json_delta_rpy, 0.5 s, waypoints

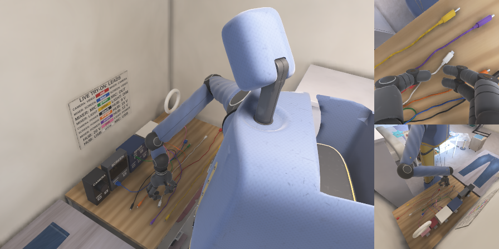R 432 -351 36, -1 -1 -100, 77 64 -1, 22, tips 0 -23 159, 15 22 160, -15 22 160. Base. Camera 96 514 1234, 19 -76 -61, -96 -28 4

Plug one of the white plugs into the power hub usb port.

{"arm": {"position": {"x": -0.3, "y": 6.9, "z": 0.9}, "rotation": {"roll": -0.6, "pitch": -0.1, "yaw": 34.1}, "thumb": {"thumb_x": 0.0, "thumb_y": -0.7, "thumb_z": 0.2}, "index": {"index_x": 0.0, "index_y": 0.3, "index_z": 0.2}, "middle": {"middle_x": 0.0, "middle_y": 0.3, "middle_z": 0.0}}}
